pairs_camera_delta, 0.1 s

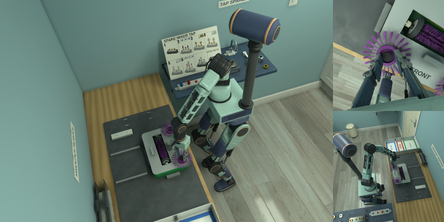R 84 258 1623, 8 67 74, -86 -33 39, 32. Base. Camera 1490, -10 -66 -74

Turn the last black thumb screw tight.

position x=+1 y=-1 z=-1 rotation rx=-1.4 ry=-12.9 rz=-13.9 | base forward=+0 left=+0 turn_left=+0.0
